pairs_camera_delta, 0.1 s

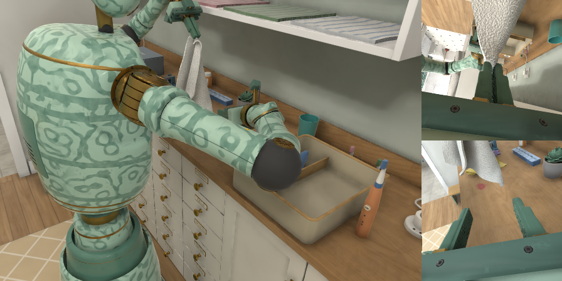R 62 -93 1034, -40 -17 90, 91 -18 37, 59. L -51 -357 1100, 41 89 -20, 82 -26 51, 3. Base. Camera 600, 3 -87 -49

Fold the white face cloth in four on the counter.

L: position x=+0 y=+0 z=+0 rotation rx=-0.1 ry=+0.0 rz=+0.1 grip=-1
